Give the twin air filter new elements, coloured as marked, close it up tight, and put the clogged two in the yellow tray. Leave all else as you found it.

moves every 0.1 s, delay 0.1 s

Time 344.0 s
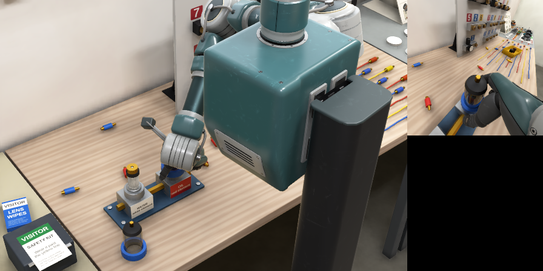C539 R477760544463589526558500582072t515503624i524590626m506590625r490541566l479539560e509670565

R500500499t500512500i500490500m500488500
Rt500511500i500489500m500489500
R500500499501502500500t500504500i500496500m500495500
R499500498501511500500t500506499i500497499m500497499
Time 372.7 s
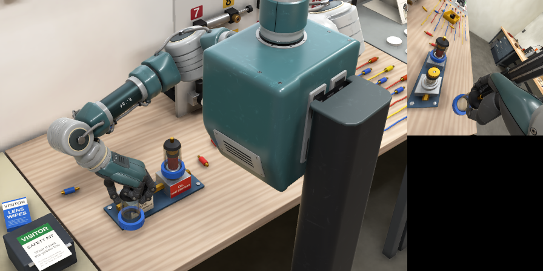C539 R455738497499600499597501525036t514520624i524571625m506571625r489543556l478542551e488675541

R498464538501456499500e501451525
R499473540500461499500t503527493i498486497m500488496e508455527
R499481540500467499500e510453524
R499491537500474499500e509451518
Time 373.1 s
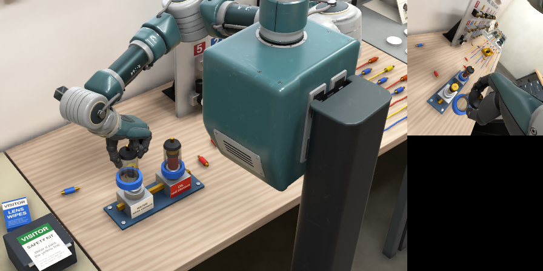C539 R454724510499600500569501573036t514520624i524571625m506571625r489543556l478542551e489656551

R498499531500480500500t502526493e509462514
R499508519500486500500t502525494i499487497e507486509
R500513509500492500500t502524494m500489497
R500512502
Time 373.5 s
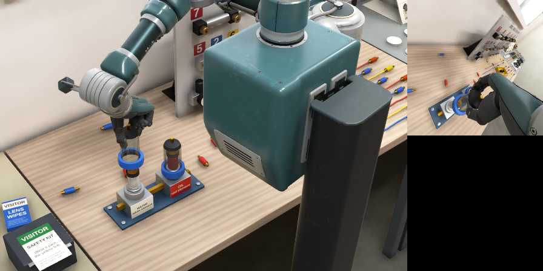C539 R453722525500600500538500593036t514520624i524571625m506571625r489543556l478542551e493642558

R500509499501499500500i498488497
R500505498t503523495
Rm500490497
hold
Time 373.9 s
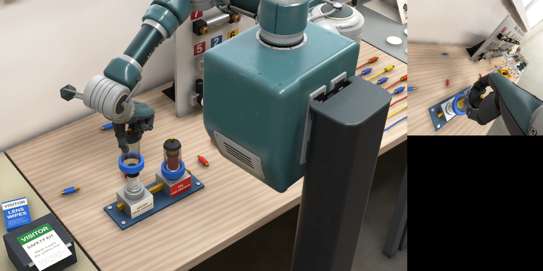C539 R453726526500600500535500594036t514520624i524571625m506571626r489543556l478542551e493644558

hold
R500505499
R499511500
R499520500
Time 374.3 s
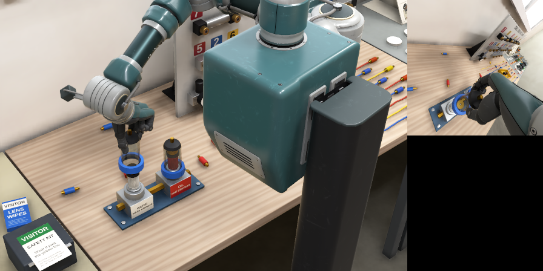C539 R453726526500600500535500594036t514520624i524571625m506571626r489543556l478542551e492644558

R500525499
R500526498
R500523499t502522495i498489497
R500520499
